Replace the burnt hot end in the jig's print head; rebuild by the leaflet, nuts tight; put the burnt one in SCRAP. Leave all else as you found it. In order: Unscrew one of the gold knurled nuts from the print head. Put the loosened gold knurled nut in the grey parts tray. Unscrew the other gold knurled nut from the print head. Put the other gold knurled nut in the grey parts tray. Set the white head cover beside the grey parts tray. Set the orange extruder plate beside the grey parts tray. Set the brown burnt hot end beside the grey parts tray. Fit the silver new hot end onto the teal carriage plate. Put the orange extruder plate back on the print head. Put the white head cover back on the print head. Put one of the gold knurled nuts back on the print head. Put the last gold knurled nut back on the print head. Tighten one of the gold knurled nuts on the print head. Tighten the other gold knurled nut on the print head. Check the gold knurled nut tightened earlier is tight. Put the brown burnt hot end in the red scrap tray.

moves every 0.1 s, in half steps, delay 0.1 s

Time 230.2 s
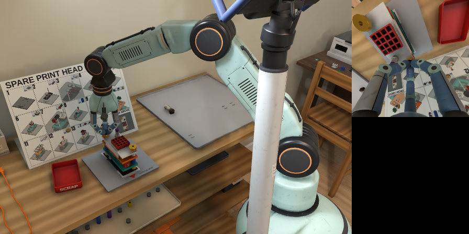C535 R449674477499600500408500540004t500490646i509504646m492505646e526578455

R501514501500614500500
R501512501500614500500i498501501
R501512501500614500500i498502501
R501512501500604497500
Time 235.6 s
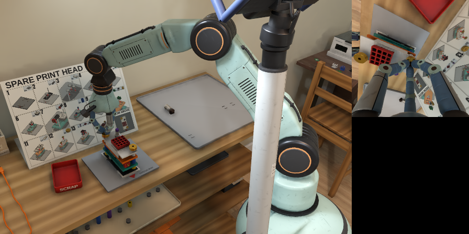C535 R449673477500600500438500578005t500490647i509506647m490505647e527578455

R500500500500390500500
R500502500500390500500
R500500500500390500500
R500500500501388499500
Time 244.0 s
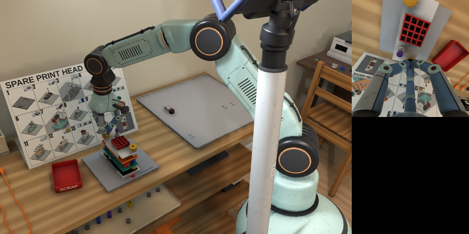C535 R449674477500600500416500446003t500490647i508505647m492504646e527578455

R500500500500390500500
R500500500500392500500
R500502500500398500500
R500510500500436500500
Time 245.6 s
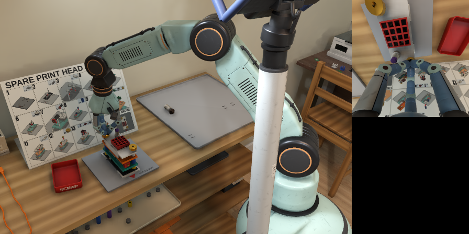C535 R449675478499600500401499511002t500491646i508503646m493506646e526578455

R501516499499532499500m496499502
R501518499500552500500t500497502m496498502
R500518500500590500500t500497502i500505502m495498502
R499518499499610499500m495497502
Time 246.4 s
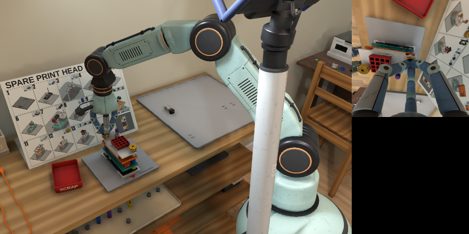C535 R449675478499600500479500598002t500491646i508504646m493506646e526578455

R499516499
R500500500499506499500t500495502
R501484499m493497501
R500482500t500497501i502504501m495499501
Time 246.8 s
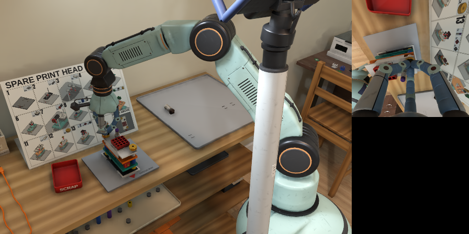C535 R449674478500600500508500600005t500489647i508507647m490503647e526578455

Rt500502499i500497499m502502499
Rt500503499i500495499m505503499
Rt500503499
hold
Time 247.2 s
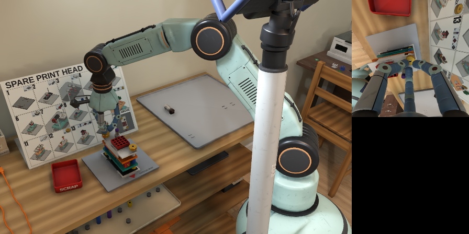C535 R449672478500600500508500600008t500488647i509508648m489504647e527578455

R501498499
R501490499
R500480500500498500500
R501474499500490500500
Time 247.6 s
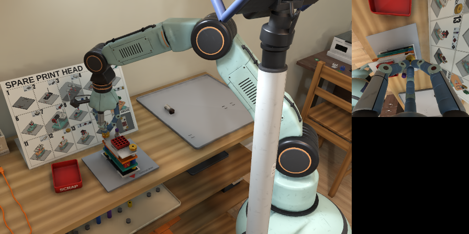C535 R449671477500600500509500600004t500490647i509505647m491505647e527577455

R503474497500482500500
R507484496500468500500
R509496494500456500500
R510500493500444500500
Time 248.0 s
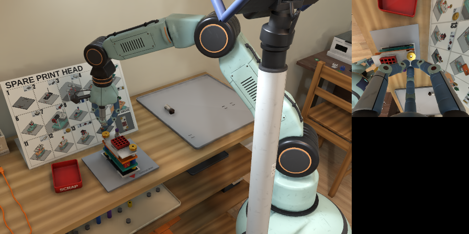C535 R450666477500600500494500600004t500490647i509505647m491505647e529575454

R511500492500434500500
R516500490500424500500
R517500489500416500500
R518500487499408499500
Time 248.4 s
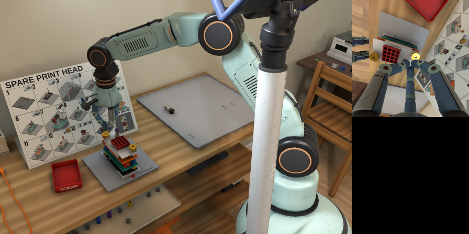C535 R453666475499600500447500585004t500490647i509505647m491505647e532573453

R518500487500404497500
R518500487500400500500
R518500487500400500500
R518500487500402500500
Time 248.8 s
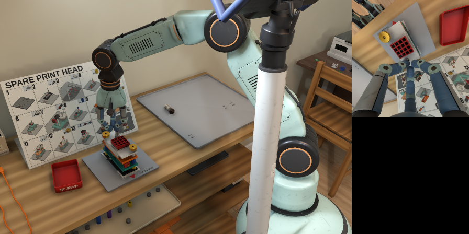C535 R457666472500600500404500528004t500490647i509505647m491505647e535570452

R518500487499400499500
R518500487499400499500
R520500486500398500500
R520500486500402500500
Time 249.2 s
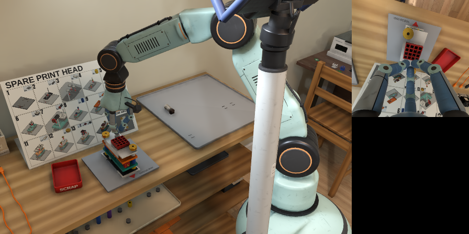C535 R461666470500600500407500464004t500490647i509505647m491505647e538567451

R518500487501402499500
R518500487501400499500
R518500487500400500500
R520500489499400499500
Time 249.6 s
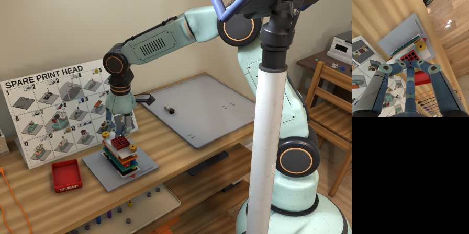C535 R465666467500600500466500406004t500490647i509505647m491505647e541565449

R520500489499402499500
R518500487500406500500
R516500487500412500500
R514500489500420500500
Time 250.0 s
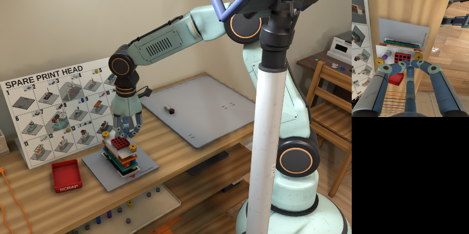C535 R470666464500600500539500408004t500490647i509505647m491505647e545563448

R513500490500430500500
R513500493500438500500
R510502493500448500500
R507512496500462500500
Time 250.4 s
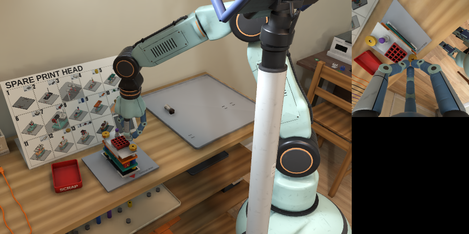C535 R473666462500600500581500442004t500490647i509505647m491505647e547561447

R504522499500474500500
R501526499499486499500
R501524499
R500516500
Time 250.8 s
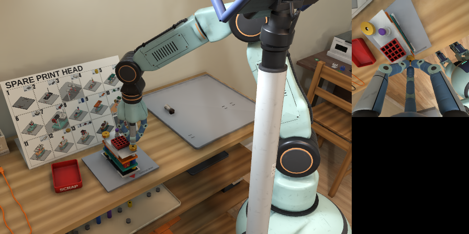C535 R474670461500600500592500461004t500490647i509505647m491505647e546562447

hold
hold
hold
R500502500
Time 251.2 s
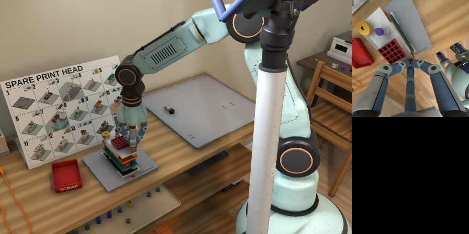C535 R474672461500600500592500461004t500490647i509505647m491505647e545562448

R500512500
R500520500500508500500
R500516500500546500500
R500514500500588500500i500499500
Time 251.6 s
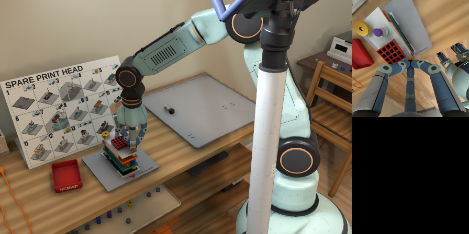C535 R474673461500600500591500459004t500490647i509505647m491505647e545563448

R500514500500608500500
R500514500500608500500m500499500
R500514500499610499500
R499514499499610499500i499499500
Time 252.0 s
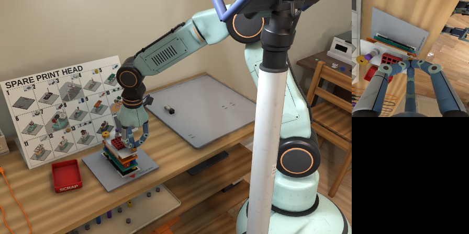C535 R474674461499600500541500409004t500490647i509505647m492506647e545562448

R499514499501610499500
R500514500501612499500
R499514501500612500500
R499514501500612500500
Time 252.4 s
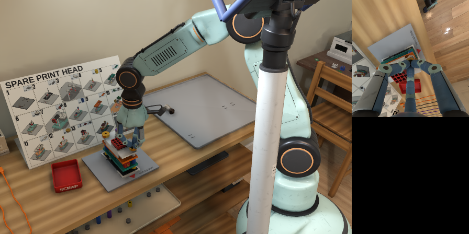C535 R474674461500600501460500408004t500490647i509505646m492505646e545563447

R499514501500610500500
R499514501500612500500i498499500
R499514501500614500500
R499514501500610500500
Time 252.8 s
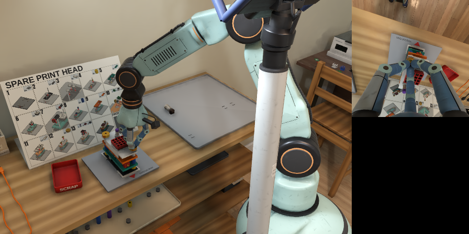C535 R474674461500600500405500469004t500490647i509505646m492505646e545563448

R500514503500612500500
R500514503500610500500
R500514503500610500500
R500514503500612500500i497500500
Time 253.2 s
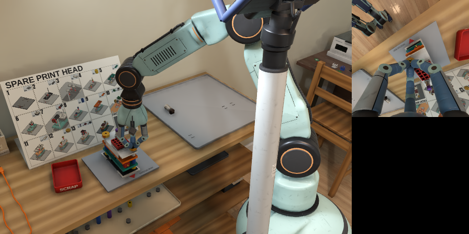C535 R474674461500600500413500548004t500490647i509505647m492504646e545563448

R501514501500612500500
R501514501501612499500
R501514501501610499500
R501514501501612499500
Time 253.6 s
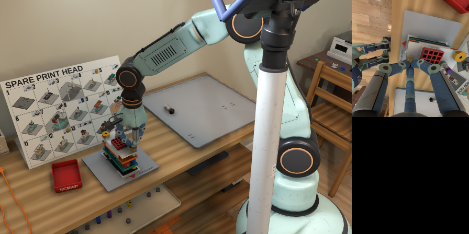C535 R474674461499600500477500597004t500490647i509504647m492504646e545563448

R501514501501608499500
R501514501500612500500
R501514501500612500500
R501512499500612497500
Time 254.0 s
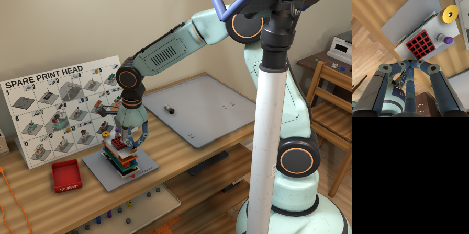C535 R474674461499600500556501583003t500490647i508505647m491504646e545563448

R501512499500610497500m500501500
R501512499500602500500i499501500
R501512499500566500500
hold
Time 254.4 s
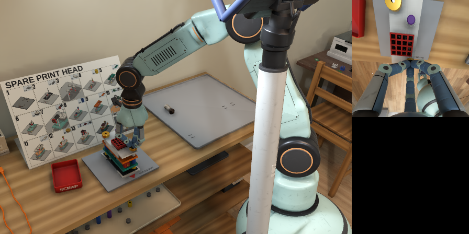C535 R474674461499600500599501516003t500491646i508505647m491505646e545563448

hold
Ri500501500
hold
R501510499m500500501
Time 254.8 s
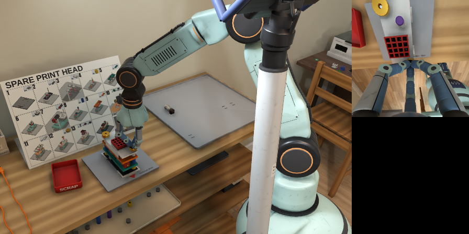C535 R474674461499600500600501506003t500491646i508505646m491505646e545563448

R501502499
R501494499499490499500
R500494500499450499500t500499500
R500496500500412500500i501499500
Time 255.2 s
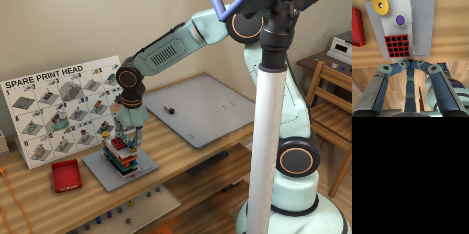C535 R474673461500600500600500509003t500490647i508506646m491505647e545562448

R500500500500394500500
R500500500500390500500m500500499
R500500500500390500500
R500500500500392500500t500501500
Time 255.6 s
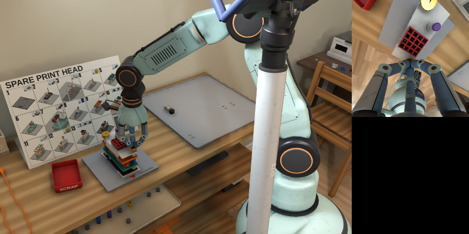C535 R474673461500600500575500566004t500490647i508505646m491505647e545562447

R500500500500390500500
R500500500500392500500
R500500500499390499500
R500500500499390499500
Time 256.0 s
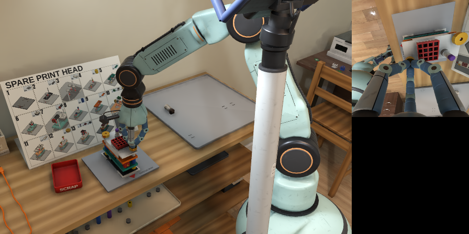C535 R474673461500600500491500600003t500491647i509505646m491505646e546562447

R500500500500390500500
R500500500500392500500
R500500500500390500500
R500502500500390500500
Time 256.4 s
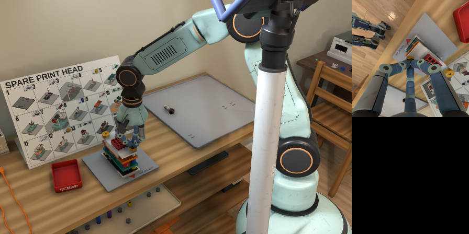C535 R474673461500600500420500560003t500491647i509505646m491505646e546562447

R500500500500390500500
R500500500499392499500
R500500500499392499500
R500500500500388500500
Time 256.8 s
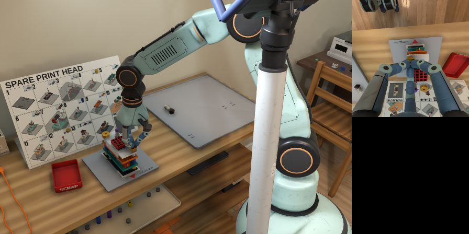C535 R474673461500600500402500482003t500491647i509505646m491505646e545562448

R500500500500392500500
R500500500500392500500
R500500500500392500500
R500500500500390500500
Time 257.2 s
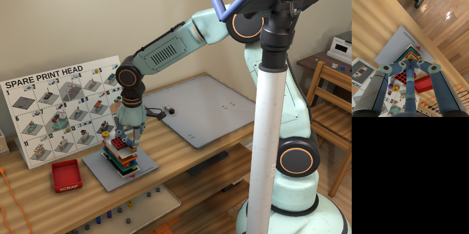C535 R474673461500600500447500415003t500491647i509505646m491505646e545562448

R499500499500390500500
R499500499500392500500
R500500500500390500500
R501500501500390500500
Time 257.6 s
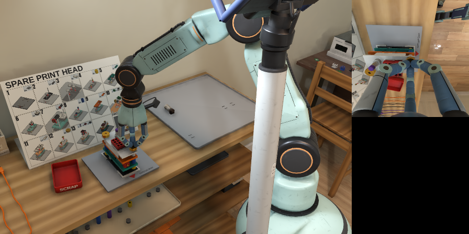C535 R474673461500600500527500404003t500491647i509505646m491505646e545562447

R500500500500392500500
R500504500500400500500
R500512500500440500500
R500518500500492500500
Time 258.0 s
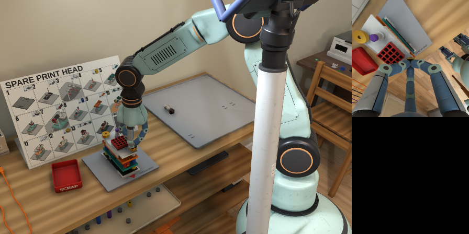C535 R474673461500600500588500453003t500491647i509505646m491505646e545562447

R500514500500548500500
R500514500500590500500t500499501
R500514500500608500500t500498501i500500501
R500512500499612499500m500499501
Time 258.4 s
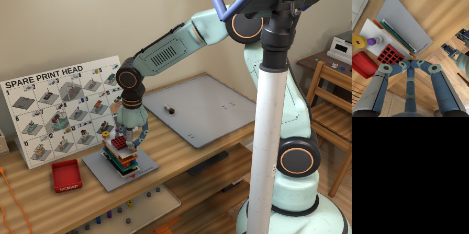C535 R474674461499600500573501432003t500492646i509505646m492505646e545563448

R500512500499612499500m499499501
R500514500500612500500
R500514500500614500500t500498501i499501501
R500514500500614500500t500497501m499499501
